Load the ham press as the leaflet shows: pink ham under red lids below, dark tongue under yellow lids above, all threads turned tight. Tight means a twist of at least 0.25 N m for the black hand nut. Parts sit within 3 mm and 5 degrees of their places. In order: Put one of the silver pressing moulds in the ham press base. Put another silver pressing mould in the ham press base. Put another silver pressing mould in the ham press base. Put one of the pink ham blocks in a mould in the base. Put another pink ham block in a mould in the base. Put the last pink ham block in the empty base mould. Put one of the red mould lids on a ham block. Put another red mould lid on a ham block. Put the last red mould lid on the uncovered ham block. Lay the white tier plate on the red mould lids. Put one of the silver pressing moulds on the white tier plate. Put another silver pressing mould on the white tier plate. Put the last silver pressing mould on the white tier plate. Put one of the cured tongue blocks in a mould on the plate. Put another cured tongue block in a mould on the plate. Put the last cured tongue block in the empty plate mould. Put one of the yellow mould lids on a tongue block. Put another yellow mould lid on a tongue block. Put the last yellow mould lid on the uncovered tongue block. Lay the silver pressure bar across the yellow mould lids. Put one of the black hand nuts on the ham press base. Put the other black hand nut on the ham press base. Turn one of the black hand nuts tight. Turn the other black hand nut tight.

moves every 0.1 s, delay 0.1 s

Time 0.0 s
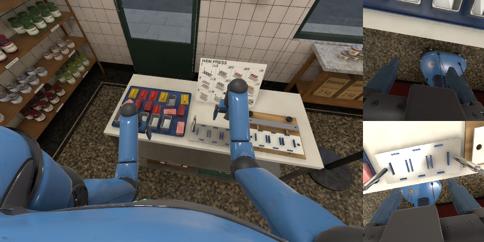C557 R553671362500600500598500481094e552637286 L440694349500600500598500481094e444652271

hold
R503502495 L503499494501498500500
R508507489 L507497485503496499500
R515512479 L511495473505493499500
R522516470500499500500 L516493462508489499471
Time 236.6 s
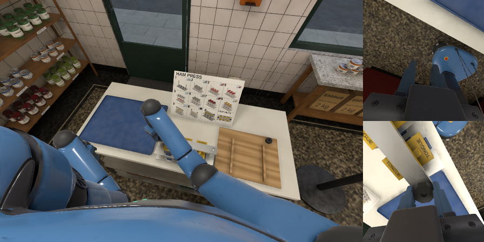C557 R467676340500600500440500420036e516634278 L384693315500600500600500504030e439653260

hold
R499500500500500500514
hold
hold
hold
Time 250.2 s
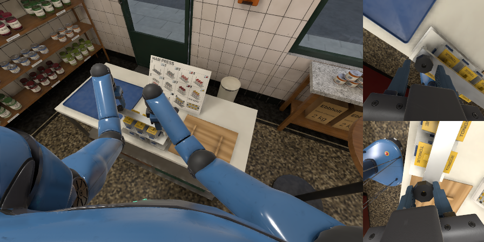C557 R468669352500600500499500600036e514625287 L409670384499600500600501504050e430633309

R500501505
hold
R501500500
hold
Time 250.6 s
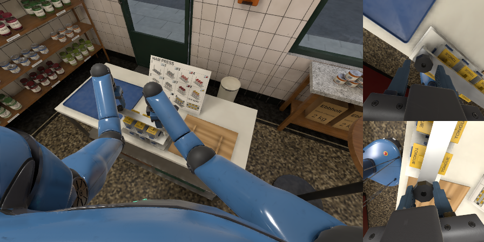C557 R468669355500600500498500600036e513623290 L409670384499600500600501504050e430633310

R500500500
hold
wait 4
R501499499
hold
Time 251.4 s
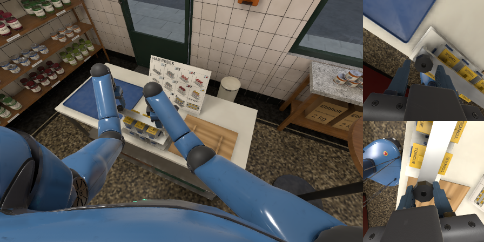C557 R468669355500600500498500600036e513623290 L409670384499600500600501504050e430633310

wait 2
R501500500
R503501499
R504502499
R505502499
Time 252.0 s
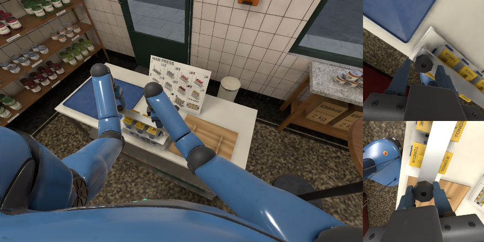C557 R469670355500600500498500600036e513623290 L409670384499600500600500504050e430633310

R505502500
R505502500
R505502499
R504503499
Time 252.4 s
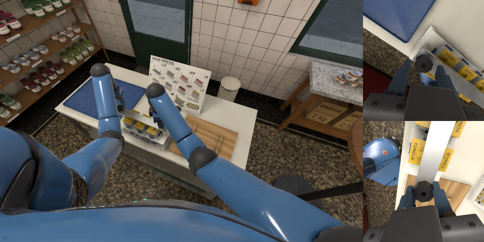C557 R471671355500600500498500600036e515625289 L409670384499600500600501504050e430633310

R503504499
R502504500
R501504500
R500505500
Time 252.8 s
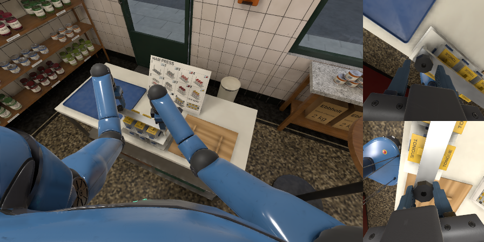C557 R472673355500600500498500600036e516626288 L409670384499600500600501504050e430633310

R500505500
R500505500
R500505499
R500505499
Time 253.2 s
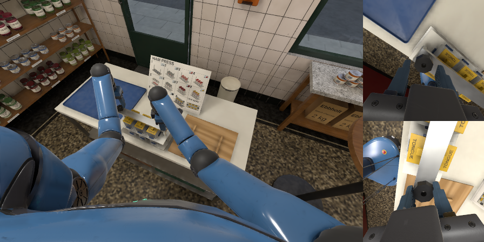C557 R472675355500600500498500600036e516626288 L409670384499600500600501504050e430633310

R500503500
R500499500
hold
hold
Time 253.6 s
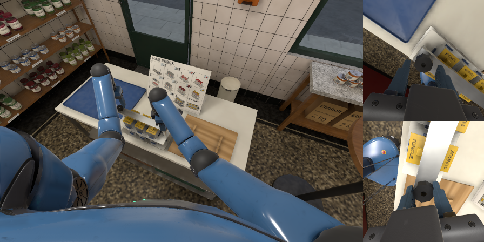C557 R472676355500600500498500600036e516626288 L409670384499600500600501504050e430633310

hold
hold
hold
R500500500500521500500 L500504500
R500500500500543500500 L501508500
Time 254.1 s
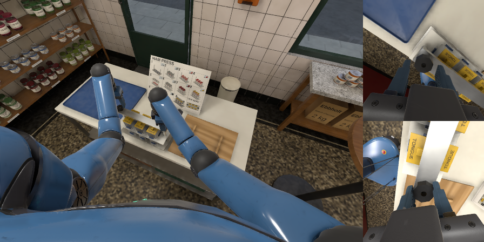C557 R472676355500600500498500600036e516626288 L409670384499600500600501504050e430633310

R500500500500549500500 L501510500
R500500500500550500500 L500510501
R500500500500551500500 L500510500
R500500500500550500500 L500508500
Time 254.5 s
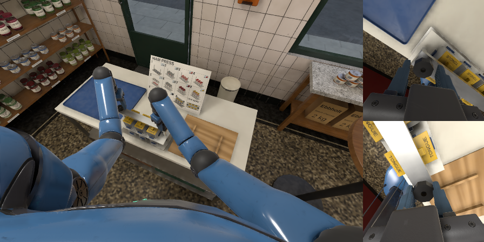C557 R472676354500600500571500570036e516626288 L409674384499600500600500504050e430633309

R500500500500550500500 L500505500
R500500501500550500500
R500500501500550500500
R500500501500551500500
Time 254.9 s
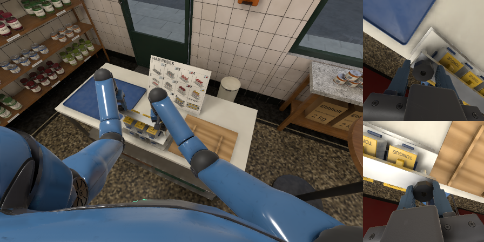C557 R472676355500600500600500500036e516626288 L409676384499600500600500504050e430634309

R501500501500550500500
R501500501500550500500
R501500501500551500500
R501500500500550500500
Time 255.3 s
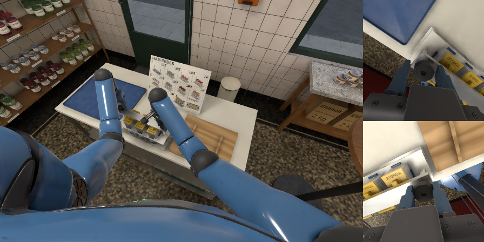C557 R472676355500600500571500430036e516626288 L409676384500600500600500504050e430634309

R501500500500550500500
R501500500500551500500
R501500500500551500500
R501500500500550500500
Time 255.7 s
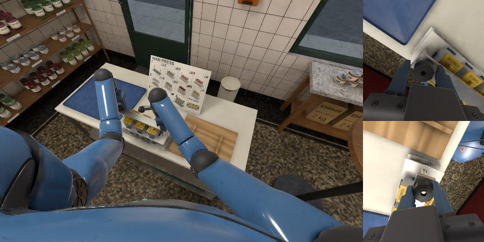C557 R472676354500600500501500400036e516626288 L409676384500600500600500504050e430634308

R501500500500550500500
R501500500500547500500
R501500500500529500500
hold
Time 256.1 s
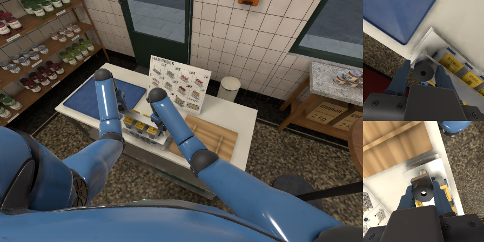C557 R472676355500600500436500423036e516626288 L409676384500600500600500504050e430634308

R501500499500501500500
R501500499500500500511 L501499500500500500497
hold
hold
hold
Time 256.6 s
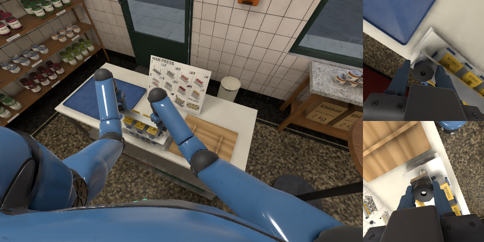C557 R472676354500600500434500425040e516626288 L409676384500600500600500504050e431634308

R500499500500497500500 L500500499500498500500
R500499500500478500500 L499500499500488500500
R499499500500459500500 L499500500500477500500
R500500500500451500500 L500499500500473500500
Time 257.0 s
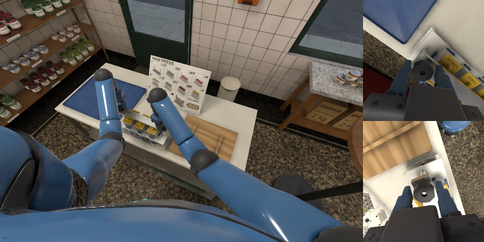C557 R472676355500600500445500416047e516626288 L409676384499600500599500512047e430634308

R500500500500449500500 L501499500500472500500
R500500500500449500500 L501500500501472500500
R500499500500450500500 L500500500501472500500
R500499499500450500500 L500500499500472500500
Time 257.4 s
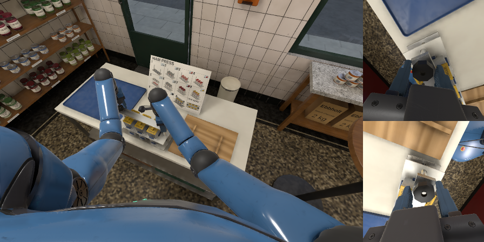C557 R472676355500600500519500402047e516626288 L409676384499600501585500553047e430634308

R500500499500449500500 L500499499500472500500
R500500500500449500500 L500499500500472500500
R500500500500449500500 L500500500500472500500
R500500500500449500500 L500500500500472500500
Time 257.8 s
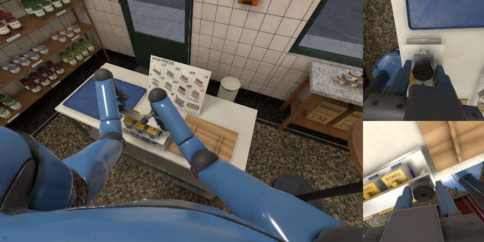C557 R472676354500600500577500436047e516626288 L409676384499600500559500581047e430634308

R500500499500449500500 L500500500501473500500
R500499500500450500500 L500499500501473500500
R500499500500450500500 L500499499500472499500
R500499500500449499500 L500499499500472499500
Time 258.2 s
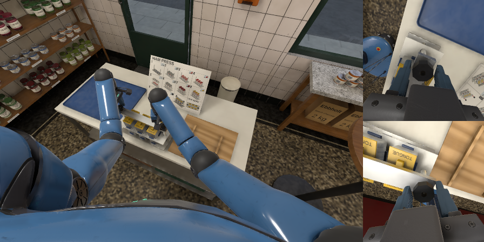C557 R472676355500600500598500519047e516626288 L409676384499600501514500599047e430634308

R500500499500449499500 L500500500500472500500
R500500499500449500500 L500500500500472500500
R500500500500450500500 L500500500500472500500
R500499500500450500500 L500500500500472500500
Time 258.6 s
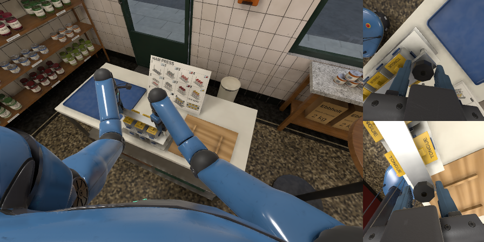C557 R472676354500600500556500583047e516626288 L409676384500600500471500596047e430634309

R500499500500449500500 L500499500501472500500
R500500500500449500500 L500499499501472500500
R500500500500449500500 L500500499500472500500
R500500499500449500500 L500500500500472500500
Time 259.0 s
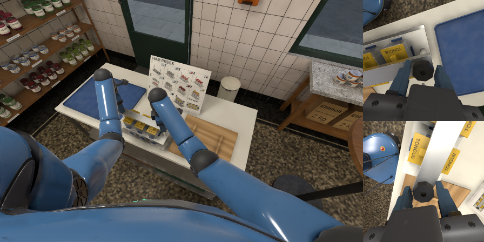C557 R472676355500600500481500598047e516626288 L409676384500600501433499574047e430634308

R500500499500450500500 L501499500500472500500
R500500500500450500500 L501499500500473500500
R500499500500449500500 L500500500500473500500
R500499500500449500500 L500500500500472500500
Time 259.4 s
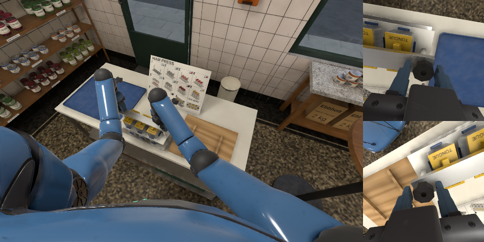C557 R472676354500600500417500556047e516626288 L409676384500600500408499539047e430634308

R500500500500453500500 L500499499500474500500
R500500500500471500500 L500499499500484500500
hold
L500500500
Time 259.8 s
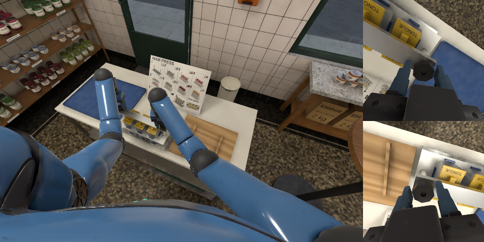C557 R472676355500600500400500497047e516626288 L409676384500600500400500506047e430634309

R501499499500500500478 L500500500500500500478
hold
R500500500
hold
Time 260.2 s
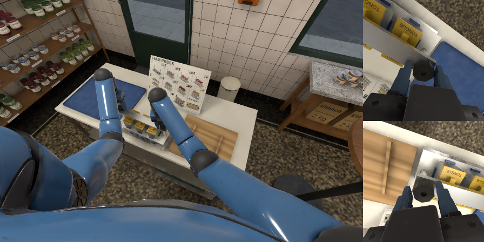C557 R472676354500600500400500494045e516626288 L409676384500600500400500504038e430634309

hold
hold
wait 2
R500500500500522500500 L500500500500523500500
R500500500500544500500 L500500500500546500500
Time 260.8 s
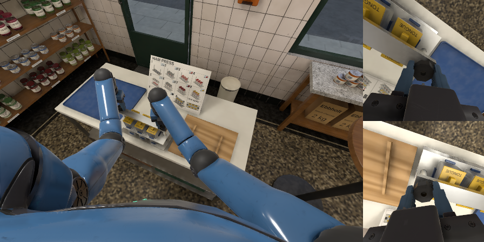C557 R472676355500600500400500499036e516626288 L409676384500600500400500509036e430634309

R500500500500550500500 L500500500500552500500
R500500500500550500500 L500500500500552500500
R500500500500551500500 L500500500500553500500
R500500500500551500500 L500500500500553500500
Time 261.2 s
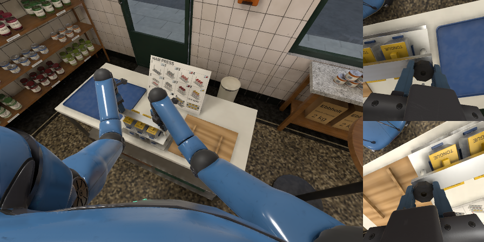C557 R472676355500600500427500569036e516626288 L409676384500600500437499578036e430634309

R500500500500551500500 L500500500500553501500
R500500500500551500500 L500500500500553501500
R500500500500551500500 L500500500500552501500
R500500500500551500500 L500500500500552501500
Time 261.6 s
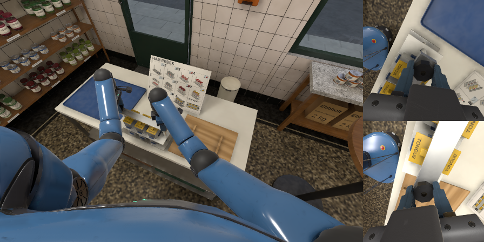C557 R472676355500600500498500600036e516626288 L409676384500600501514499599036e430634308

R500500500500551499500 L500500500500553501500
R500500500500551499500 L500500500500553501500
R500500500500551500500 L500500500500553501500
R500500500500551500500 L500500500500553501500
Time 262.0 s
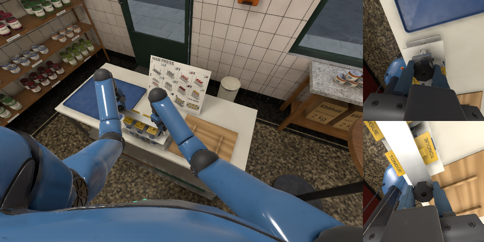C557 R472676355500600500562500579036e516626288 L409676384500600501575500566036e430634309

R500500500500550500500 L500500500500553501500
R500500500500550500500 L500500500500553501500
R500500500500551500500 L500500500500553501500
R500500500500551500500 L500500500500552501500
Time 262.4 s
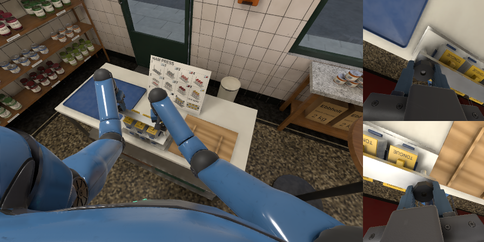C557 R472676355500600500600500503036e516626288 L409677384500600500598500480036e430634309

R500500500500551500500 L500500500500552501500
R500500500500551500500 L500500500500553501500
R500500500500551500500 L500500500500553501500
R500500500500551500500 L500500500500553501500
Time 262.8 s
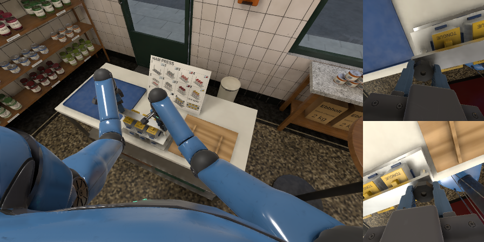C557 R472677355500600500572500431036e516626288 L409677384500600500553500415036e430634309

R500500500500551500500 L500500500500553501500
R500500500500551500500 L500500500500553501500
R500500500500551500500 L500500500500553501500
R500500500500551500500 L500500500500552501500
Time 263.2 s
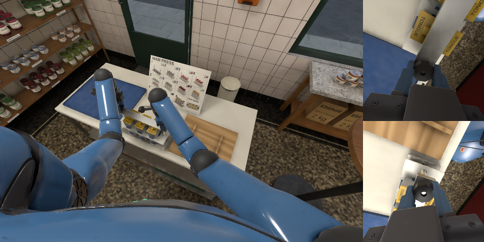C557 R472677355500600500502500400036e516626288 L409677384500600500474500403036e430634309

R500500500500551500500 L500500500500553501500
R500500500500547500511 L500500500500549500511
R500500500500529500500 L500500500500530500500
L500500500501510501500
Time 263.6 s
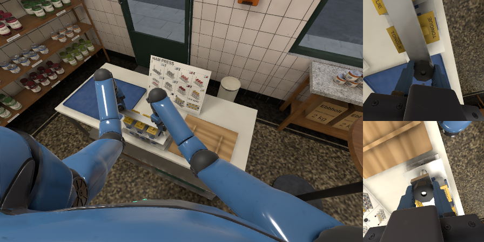C557 R472677355500600500436500423036e516626288 L409677384500600500416500446038e430634309

R500500500500501500500
R500500499500496500500 L500499499500496500500
R500500499500478500500 L500499499500478500500
R500499500500459500500 L500499500500459500500
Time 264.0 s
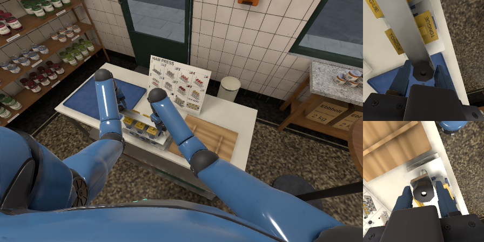C557 R472677354500600500435500424047e516626288 L409677384499600501415500447047e430634308

R500499500500451500500 L500500500500451500500
R500500500500450500500 L500500500500450500500
R500500500500449500500 L500500500501449500500
R500500499500449500500 L500499500501449500500
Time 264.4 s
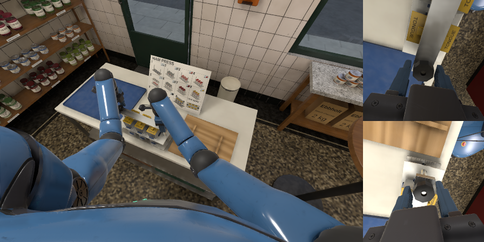C557 R472677355500600500509500400047e516626288 L409677384499600500478500402047e430634309

R500500499500449500500 L500500499500449499500
R500500499500449500500 L500499499500449499500
R500499500499450500500 L500499500500450500500
R501499500499450500500 L501500500500450500500
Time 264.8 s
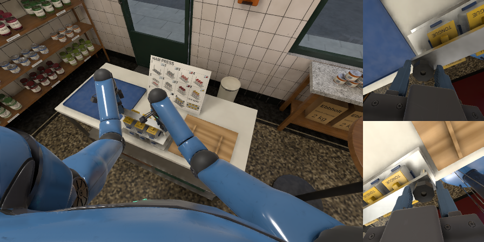C557 R472677354500600500577500436047e516626288 L409677384500600500554500416047e430634308

R501500500500449500500 L501500500501449500500
R500500500500449500500 L500500500501449500500
R500499500500449500500 L500500499500449500500
R500499500500449500500 L500499499500449500500
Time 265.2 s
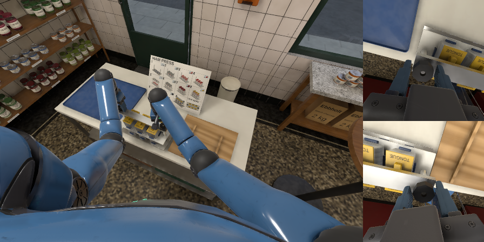C557 R472677355500600500600500509047e516626288 L409677384499600501598501478047e430634308

R500500499500450500500 L500499500500450500500
R500500499500450500500 L500500500500450499500
R500500500500449500500 L500500500501449499500
R500500500500449500500 L500499500501449500500
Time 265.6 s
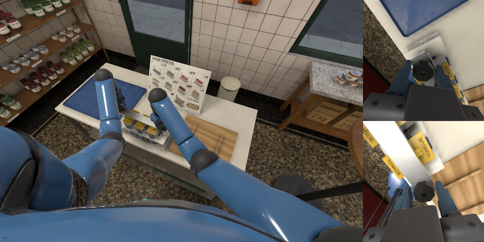C557 R472677354500600500564500577047e516626288 L409677384500600500584500554047e430634309

R500499500500449500500 L500499499500449500500
R500499500500450500500 L500500499500450500500
R500500500500450500500 L500500500500450500500
R500500499500449500500 L500500500501449500500
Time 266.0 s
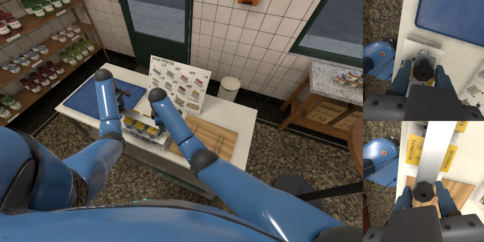C557 R472677355500600500501500600047e516626288 L409677384499600500531500595047e430634308

R500500499500449500500 L500499500501449500500
R500500500500449500500 L500500499500449500500
R500500500500449500500 L500500500500449500500
R500499500500450500500 L500499500501450500500
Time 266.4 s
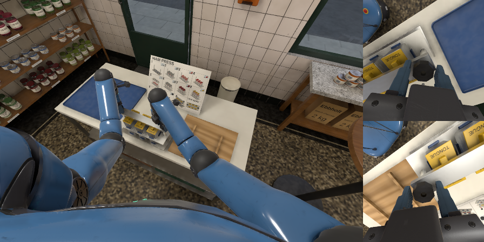C557 R472677355500600500423500564047e516626288 L409677384499600500446500584047e430634308

R500499500500450500500 L500499500501450500500
R500499500500453500500 L500500499500453499500
R500500499500471500500 L500500500500471500500
R500500499500490500500 L500500500500490500500
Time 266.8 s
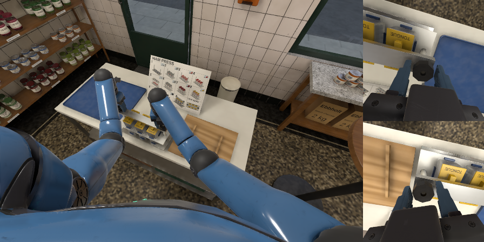C557 R472677355500600500400500498047e516626288 L409677384500600500404500529047e430634308

hold
R501500500500500500478 L500499499500500500478
hold
hold
R500499500 L501500500
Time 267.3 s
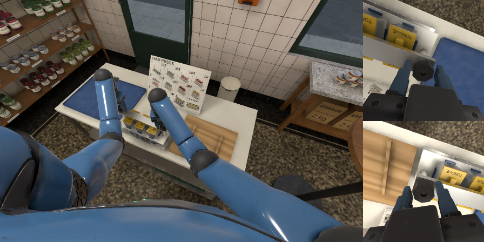C557 R472677354500600500400500494047e516626288 L409677384500600500403500525047e430634308

hold
hold
hold
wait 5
R500499500500522501500 L500500500500522500500
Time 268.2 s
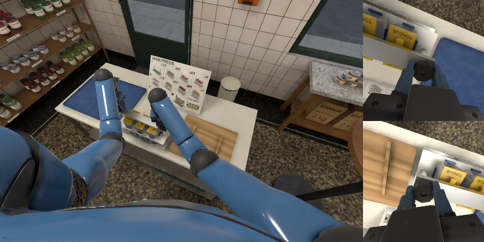C557 R472677355501600500400501494036e516626288 L409677384500600500403499525036e430634309

R500499500500544500500 L500500500500544500500
R500499500500551500500 L500500500500550500500
R500499500500551500500 L501500500500551500500
R500499500500550500500 L501500500500551500500
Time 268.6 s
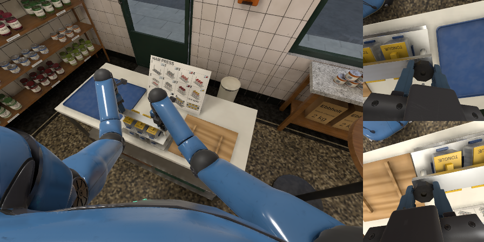C557 R472677355500600500411500546036e516626288 L409677384500600500429499570036e430634308

R500499500501551500500 L501500500500551500500
R500499500500551500500 L501500500500551500500
R500499500500550500500 L501500500500550501500
R500499500501551500500 L501500500500550501500
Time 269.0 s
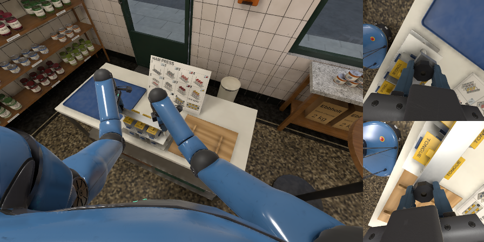C557 R472677354500600500478500598036e516626288 L409677384500600501509499600036e430634308

R500499500500551500500 L501500500499551500500
R500499500500551500500 L501500500499551501500
R500499500500551500500 L501500500499551501500
R500499500500551500500 L501500499499551501500
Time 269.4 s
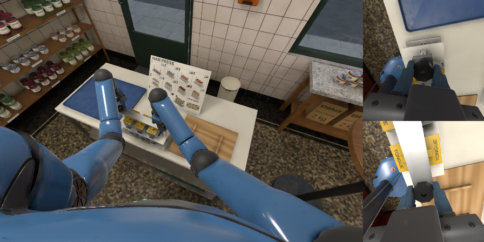C557 R472677355500600500554500584036e516626288 L409677384500600501577499564036e430634308

R500499500500551499500 L500500499499551501500
R500499500500551499500 L500500499499551501500
R500499500500551500500 L500500499500551501500
R500499500500551500500 L500500499500551501500
